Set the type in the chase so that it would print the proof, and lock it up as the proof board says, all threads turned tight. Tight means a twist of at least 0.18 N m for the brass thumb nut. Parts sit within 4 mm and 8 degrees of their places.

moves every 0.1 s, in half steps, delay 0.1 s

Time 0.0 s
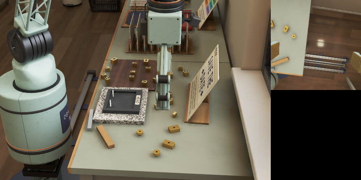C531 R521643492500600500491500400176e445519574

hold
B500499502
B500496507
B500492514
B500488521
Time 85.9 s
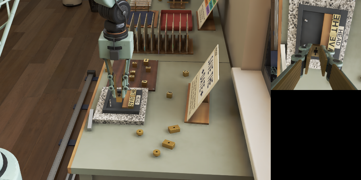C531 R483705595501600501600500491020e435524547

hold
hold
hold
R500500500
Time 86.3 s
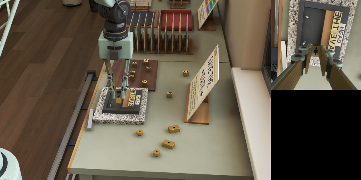C531 R483705595500600500600500491020e435524548

R500506500
R500520500
R500528500
R500528500
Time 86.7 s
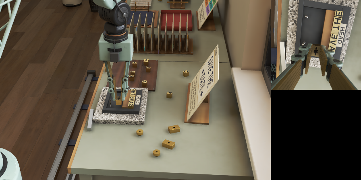C531 R483709595500600499600500491020e437526550

R500520500
R500514498
R501508496
R505504495
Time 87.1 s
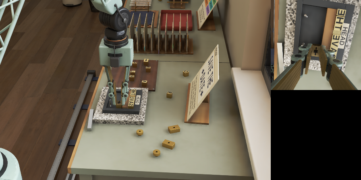C531 R483713594500600500600500491020e439527552

R505502495
hold
hold
R502500498500500500510
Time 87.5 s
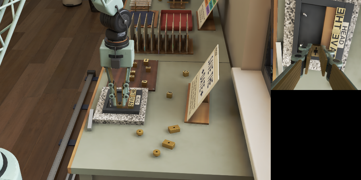C531 R484713594500600500600500491020e440528551

R502500498500500500508
hold
hold
hold
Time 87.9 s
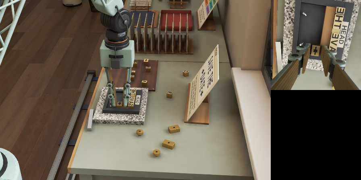C531 R484713594500600500600500491029e440528551

hold
hold
hold
R500480502
R503464506500498500500
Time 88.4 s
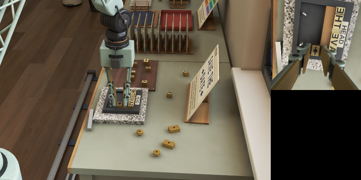C531 R484712594500600500600500491029e439527550

R517466522500496500500
R538486543500492500500
R560498569498486502500
R576504584500484500500
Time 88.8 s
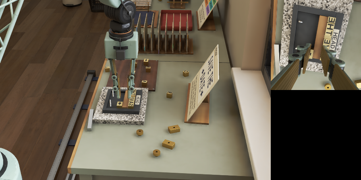C531 R492707603500600500600500497029e440529553

R584508596500482500500
R584506596502482498500
R586506597504482497500
R584506598504480497500
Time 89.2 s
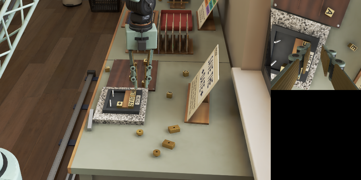C531 R512708626498600498599502513029e451541565

R584508598504480497500
R584508596503482495500
R588508595505482495500
R586508597505482495500
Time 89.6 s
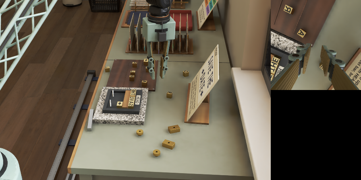C531 R530709647498600498596502527029e461556577

R586508597503482495500
R584508598503482495500
R583508594505482495500
R578508586505482495500
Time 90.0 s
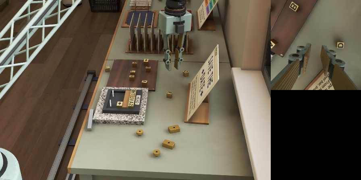C531 R548710667498600498592502540029e472577589

R560508567505486495500
R538508545506492497500
R519502524505496495500
hold
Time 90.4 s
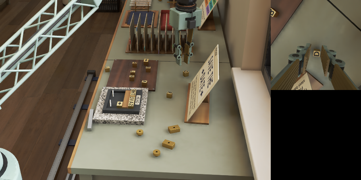C531 R555711675499600499589502545029e477591595

hold
hold
R506518487
R511536476
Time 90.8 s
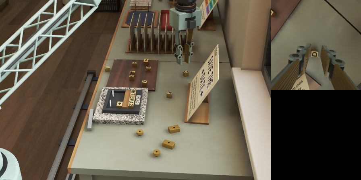C531 R555712674500600500589500545029e477590594

R511544478
R505536489
R502522498500500500500
R500508500
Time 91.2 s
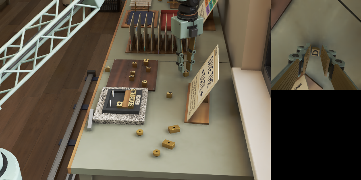C531 R557720671500600500589500545029e479592593

hold
R500500500500500500484
hold
hold
hold
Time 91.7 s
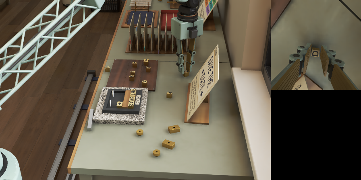C531 R557720671500600500589500545020e479592593

hold
hold
R500480498500500500490
R497462496500502500500
R483456482500508500500
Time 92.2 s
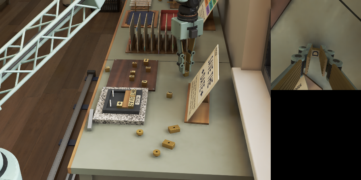C531 R556716671500600500590500544020e478590593

R465466466500516500500
R440474446500524500500
R424478430498532502500
R415484421496536503500
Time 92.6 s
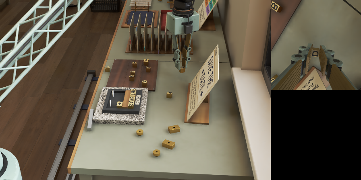C531 R547711662501600502595498531020e470571585

R412484419497534505500
R412484417497530505500
R412488417495526505500
R412490419495520505500
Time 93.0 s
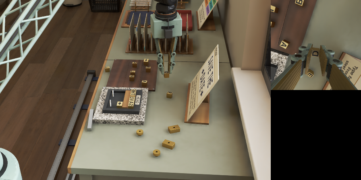C531 R528708644502600502600498507020e458551574

R412492419495516505500
R412494417497512505500
R412496419497510505500
R412496419497508505500
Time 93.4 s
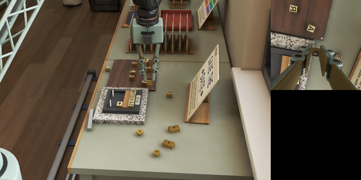C531 R507706624502600502600498495020e447537563

R414496419495506505500
R417498423
R422498430495502505500
R440500446
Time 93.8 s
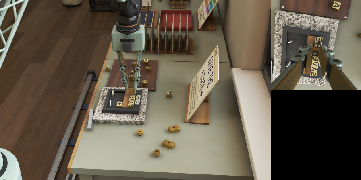C531 R489706607502600501600498491020e437528554

R463500465497500505500
R484502484
hold
hold
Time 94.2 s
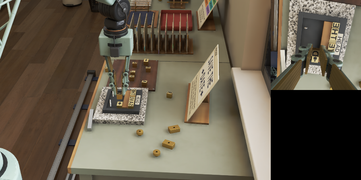C531 R484706602500600500600500491020e435526552

hold
hold
hold
R500512500
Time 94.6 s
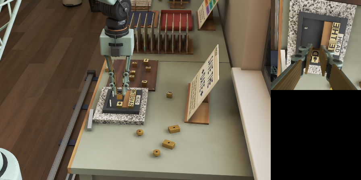C531 R484706602500600500600500491020e435526552

R500526500
R500530500
R500524500
R500516500
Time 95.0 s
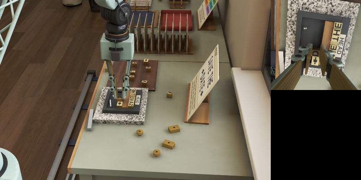C531 R484711602500600500600500491020e438529555

R502512498
R503506495
R505504493
R503502495
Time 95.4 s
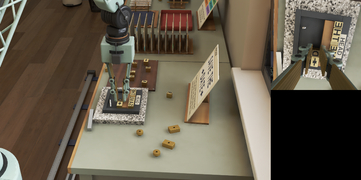C531 R484713602500600500600500491020e440530556

hold
hold
R500500498500500500510
R500500498500500500509
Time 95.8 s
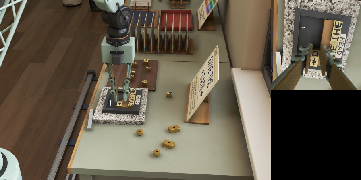C531 R484713602500600500600500491020e440530555

hold
hold
hold
hold
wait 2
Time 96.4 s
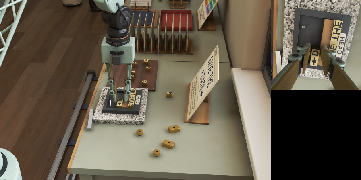C531 R484713601500600500600500491029e440530555

R500482502
R503468504
R510468517500502500500
R521480537500504500500
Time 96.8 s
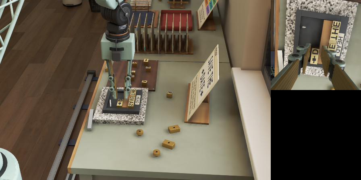C531 R485708603500600500600500490029e437528553

R533492564500506500500
R544500583500508500500
R551506594500510500500
R554506598502512500500
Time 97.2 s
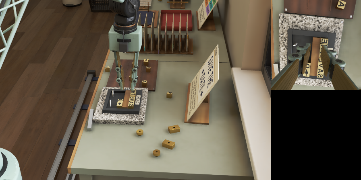C531 R494707619500600499599500484029e442534562

R554506602502512498500
R554506600502510498500
R551504596504510497500
R548506584506510497500
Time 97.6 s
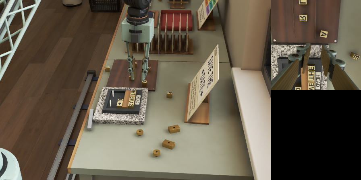C531 R505708641499600498597500476029e448546575

R535506564506506497500
R522502541504504497500
R511500521
hold
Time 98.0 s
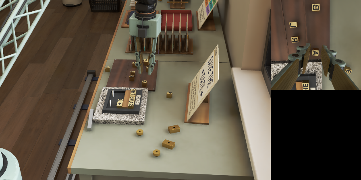C531 R511709651499600499596500473029e451552580

hold
R500500500
R500502498
R496518486
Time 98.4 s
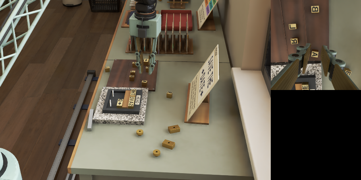C531 R511709651500600500596500473029e451551580

R495534476
R495540478
R496536488
R497522496
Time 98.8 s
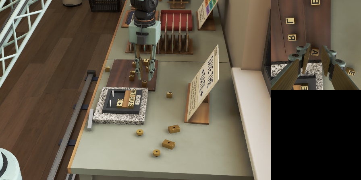C531 R510716647500600500596500473029e453553580

R500510500
hold
R500500500500500500483
R500500500
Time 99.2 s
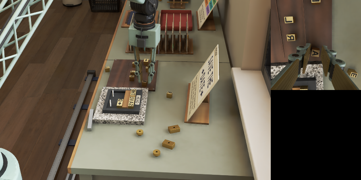C531 R510718646500600500596500473029e453553581

hold
hold
hold
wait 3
R500480500
